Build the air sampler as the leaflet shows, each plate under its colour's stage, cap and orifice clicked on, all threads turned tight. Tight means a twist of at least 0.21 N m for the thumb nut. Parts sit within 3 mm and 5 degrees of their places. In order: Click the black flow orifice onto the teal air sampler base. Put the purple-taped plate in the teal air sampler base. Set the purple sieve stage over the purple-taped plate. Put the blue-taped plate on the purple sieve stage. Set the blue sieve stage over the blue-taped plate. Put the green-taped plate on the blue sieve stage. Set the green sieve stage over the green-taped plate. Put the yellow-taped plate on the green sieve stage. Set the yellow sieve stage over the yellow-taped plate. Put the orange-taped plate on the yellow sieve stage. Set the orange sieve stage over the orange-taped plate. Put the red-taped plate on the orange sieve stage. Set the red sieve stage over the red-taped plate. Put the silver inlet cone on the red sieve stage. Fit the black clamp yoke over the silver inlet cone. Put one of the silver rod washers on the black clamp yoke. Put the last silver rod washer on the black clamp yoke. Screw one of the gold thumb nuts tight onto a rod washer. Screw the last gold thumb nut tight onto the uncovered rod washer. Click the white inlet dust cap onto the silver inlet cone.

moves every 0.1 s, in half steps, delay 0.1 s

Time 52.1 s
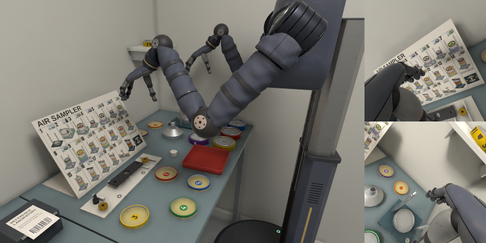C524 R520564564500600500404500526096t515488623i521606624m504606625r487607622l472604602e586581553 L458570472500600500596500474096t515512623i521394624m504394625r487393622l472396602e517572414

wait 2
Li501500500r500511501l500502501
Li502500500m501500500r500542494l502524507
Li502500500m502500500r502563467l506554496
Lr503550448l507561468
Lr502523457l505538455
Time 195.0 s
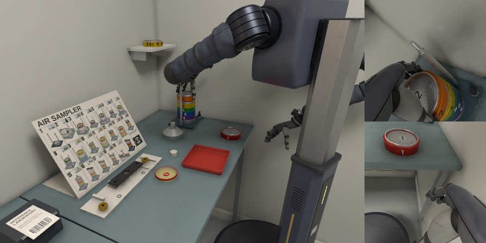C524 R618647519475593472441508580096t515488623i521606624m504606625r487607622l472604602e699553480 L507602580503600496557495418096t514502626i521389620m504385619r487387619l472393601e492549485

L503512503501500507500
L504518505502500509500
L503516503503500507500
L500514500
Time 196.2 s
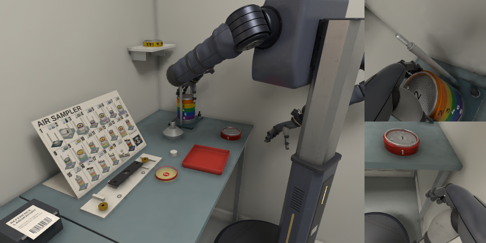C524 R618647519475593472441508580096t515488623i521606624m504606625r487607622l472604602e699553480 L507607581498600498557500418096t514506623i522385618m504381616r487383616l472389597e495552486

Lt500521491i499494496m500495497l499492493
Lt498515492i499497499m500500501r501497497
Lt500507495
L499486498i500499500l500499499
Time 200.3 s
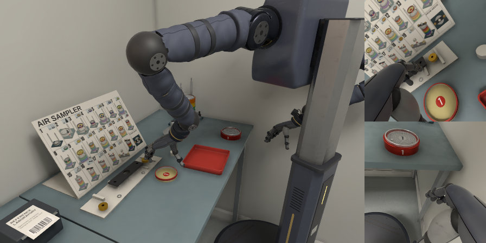C524 R618647519475593472441508580096t515488623i521606624m504606625r487607622l472604602e699553480 L482627448501600499590499457096t516519620i523388622m506386621r488438606l474422606e480519390

Ll504539457
Lr501505485
Lr500501493l501501492
L500504500t500499500i500501500r500500494l501500495
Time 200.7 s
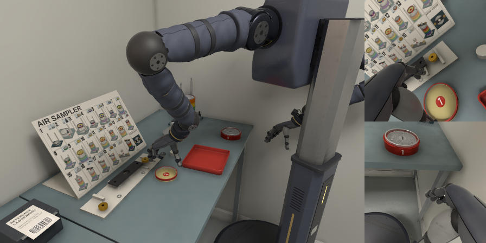C524 R618647519475593472441508580096t515488623i521606624m504606625r487607622l472604602e699553480 L482627448501600499590499457096t515512623i524394624m506394626r490460570l478461563e480519390

L500520500t500494502i500503501m500503500
L502538499501500502500t500498501i500501501m500501500
L503544500i500498499
L502540499t500502499
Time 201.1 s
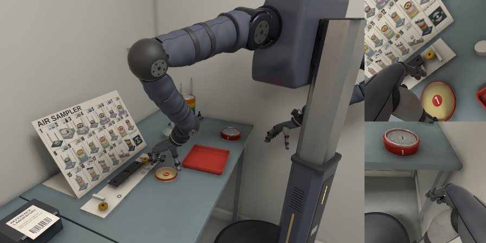C524 R618647519475593472441508580096t515488623i521606624m504606625r487607622l472604602e699553480 L482634448500600500590500457096t515509624i524397625m506395626r490460566l479461559e480525391

L500534500
L500528500
L500516500i500500501
L500506500
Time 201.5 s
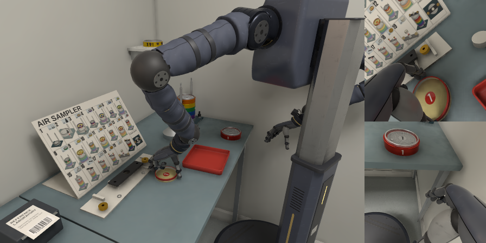C524 R618647519475593472441508580096t515488623i521606624m504606625r487607622l472604602e699553480 L482639448500600500590500457096t515511623i524395624m506395626r490460566l479461559e481530392

hold
Lt500491501i500503501m500504500
Li500504500
Lt499492501i500503500m500504500
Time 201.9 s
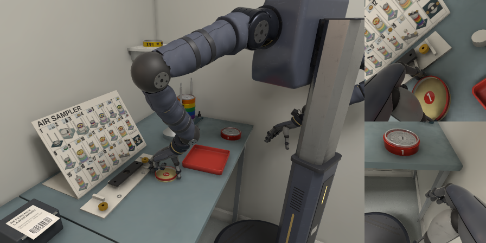C524 R618647519475593472441508580096t515488623i521606624m504606625r487607622l472604602e699553480 L482640448500600500590500457090t516504624i524400626m506398626r490460566l479461559e481530392

Lt499494500i500501499m500504499
Lt500498500i500494498m500504499
Lm500505500
Lm500506501
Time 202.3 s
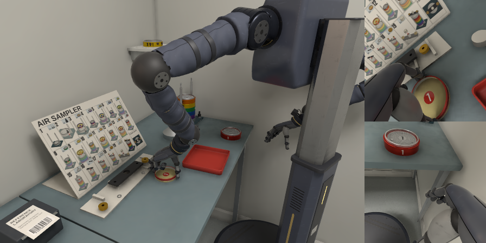C524 R618647519475593472441508580096t515488623i521606624m504606625r487607622l472604602e699553480 L482640448500600500590500457086t515502624i523400626m506402625r490460566l479461559e481530392

Lt500494501i500497500m500502501
Lt500488501i500501500m500503500r500499499l500500499
Lt500483501i500504501m500506500r500500497l500500497
Lm500509500l501500497
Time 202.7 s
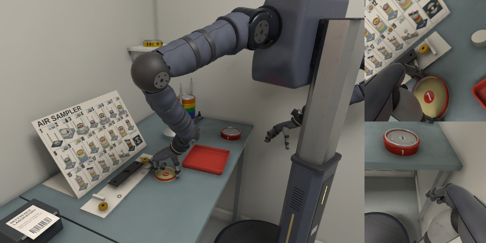C524 R618647519475593472441508580096t515488623i521606624m504606625r487607622l472604602e699553480 L482640448500600500590500457083t516499624i523400626m506401625r490460565l479461558e481530392

Li500504501m500511500r500500497
Lr500500497l501499498
Ll501500498
Lt499486500r500500497l500500498
L500496500l500500498
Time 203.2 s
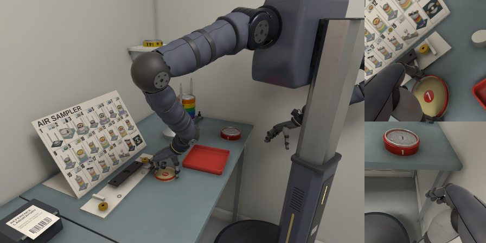C524 R618647519475593472441508580096t515488623i521606624m504606625r487607622l472604602e699553480 L482640448500600500590500457083t515499624i523400626m506402625r490460560l479461554e481530392

L501476502r500499497l500500498
L500454510
L494442538r500499498l500499498
L488444568500502500500
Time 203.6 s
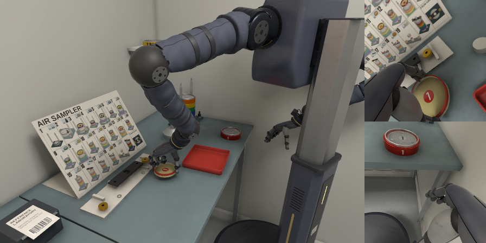C524 R618647519475593472441508580096t515488623i521606624m504606625r487607622l472604602e699553480 L482631452500600500590500457083t515499624i524400626m506402625r490459558l479460552e480525392

L484460592500506500500
L484478605500508500500m501511500r499499499l500499499e487540538
L482486609500506500500
L484486611500506500500
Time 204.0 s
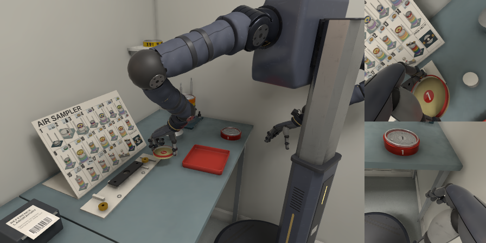C524 R618647519475593472441508580096t515488623i521606624m504606625r487607622l472604602e699553480 L479625473500600500588500453083t515499624i524400626m506402625r490459556l478459551e477532399

L488486610500506500500r500498499
L492484609500506500500
L497482608500506500500
L501476607501506502500
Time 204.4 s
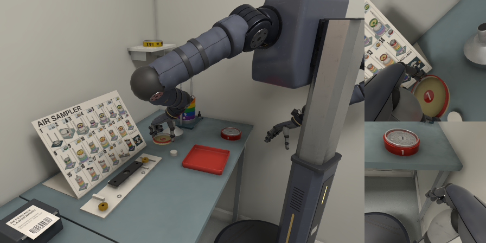C524 R618647519475593472441508580096t515488623i521606624m504606625r487607622l472604602e699553480 L477622497500600500586500449083t515499624i524401626m506402625r490457556l478459551e476543413

L505456599501506502500e489524573
L508438586e487508567
L510424577500504500500e488500561
L512416570e489496560
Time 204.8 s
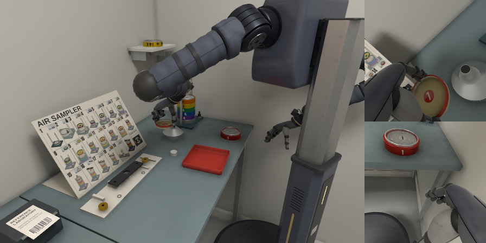C524 R618647519475593472441508580096t515488623i521606624m504606625r487607622l472604602e699553480 L479610516500600500584500446083t515499624i524401626m506402625r490457556l478459551e474546427

L515412567500504500500e490494562
L518414567500504500500e491490566
L517414569500504500500e494488572
L517414569500504500500e496484575
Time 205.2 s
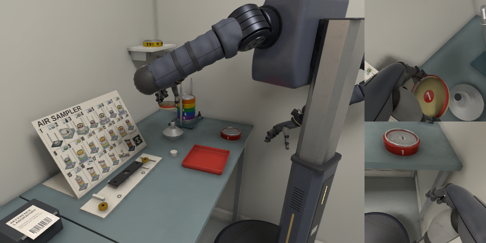C524 R618647519475593472441508580096t515488623i521606624m504606625r487607622l472604602e699553480 L482591531500600500583500444083t515499624i524401626m507402625r490457556l478459551e472544442

L518416570500504500500e499482578
L520422573500506500500e502476583
L527434581t501486501m500511500
L536450589500504500500
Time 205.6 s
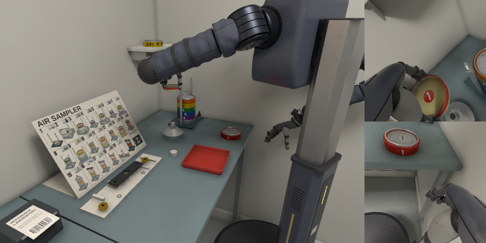C524 R618647519475593472441508580096t515488623i521606624m504606625r487607622l472604602e699553480 L487574547500600500581500441083t515499624i524401626m506402625r490457556l478459551e473540461

L541466596500506500500
L543476599501506502500
L549490596503506500500
L551508592503506500500e549490581
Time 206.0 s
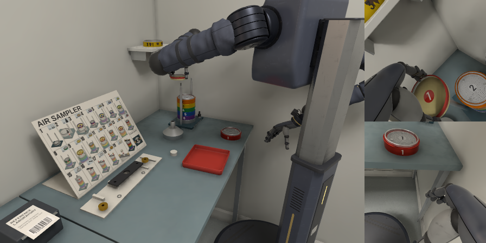C524 R618647519475593472441508580096t515488623i521606624m504606625r487607622l472604602e699553480 L497569568500600500578500438083t515499625i524401626m506402625r490457556l478459551e482538481

L543538576
L531570555501504502500
L517592527
L505598506502500499500
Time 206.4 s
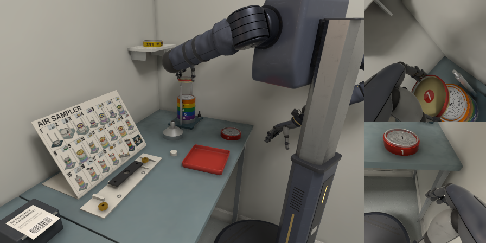C524 R618647519475593472441508580096t515488623i521606624m504606625r487607622l472604602e699553480 L505581581499600499576500435083t516499625i524401626m506402625r490457556l478459551e491541491

L497582497
L497558497
L500530500
L502510499e497498500
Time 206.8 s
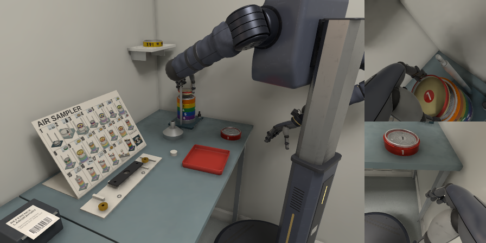C524 R618647519475593472441508580096t515488623i521606624m504606625r487607622l472604602e699553480 L504595581500600500577500436083t516499625i524401626m506402625r490457556l478459551e494547489

hold
hold
hold
hold
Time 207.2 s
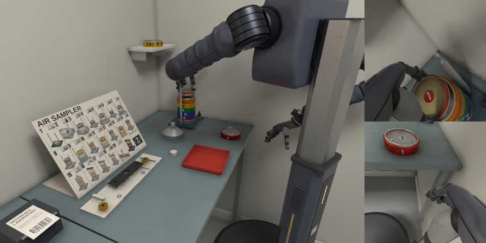C524 R618647519475593472441508580096t515488623i521606624m504606625r487607622l472604602e699553480 L504595581500600500577500436083t516499625i524401626m506402625r490457556l478459551e493546489

L500508500t500488500m500509500
L500518500t499489500i499502500m500508500
L500518500t499490500
L500512500t500491500i500501500m500507500
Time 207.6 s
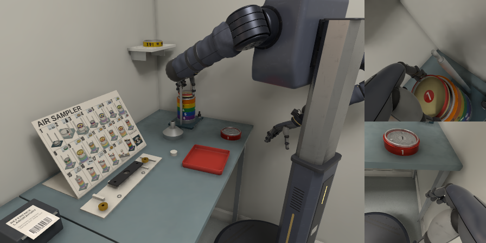C524 R618647519475593472441508580096t515488623i521606624m504606625r487607622l472604602e699553480 L504597581500600500577500436083t515499624i523401626m506402625r490457556l478459551e494548489

L500512500
L500510500t500493501m500505501
L500506500t500498500i500501500m500502500
L498502501t500501500i500499500m500499500
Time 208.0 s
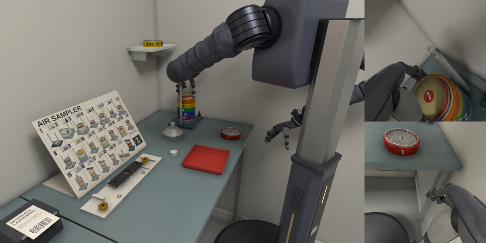C524 R618647519475593472441508580096t515488623i521606624m504606625r487607622l472604602e699553480 L504599581500600500577500436084t515500624i524400626m506401625r490457556l478459551e495548489

Lt500502500i500498500m500498500
Lt500503500i500497499m500497500
Lt500504500i500496499m500496500
Lt500511499m500494500r500502504l500501503
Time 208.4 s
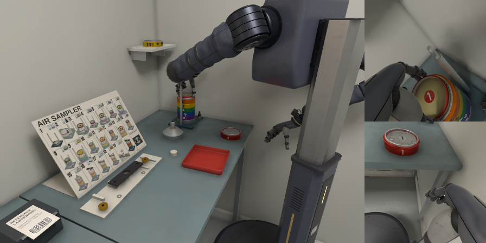C524 R618647519475593472441508580096t515488623i521606624m504606625r487607622l472604602e699553480 L504599581500600500577500436091t515503624i524397625m506398625r490457556l478459551e495548489

Lm500496500
Lr500502507l501502506
Lr500500504l501501503
L500496500i500499500r500500502
